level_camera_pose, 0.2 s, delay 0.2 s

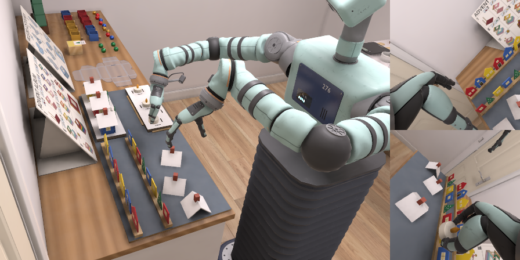R -90 704 988, -17 98 1, -9 0 -100, 18, tips 13 18 105, 13 60 105, 5 37 53. L 23 566 711, 0 100 0, 91 0 42, 81, tips 13 10 103, 18 -89 104, 3 -90 105. Base. Camera 849, 5 60 80, 100 -8 0
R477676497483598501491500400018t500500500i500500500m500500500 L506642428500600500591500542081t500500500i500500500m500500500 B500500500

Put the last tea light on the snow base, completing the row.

R477682521483598505474500404003t501511498i501489498
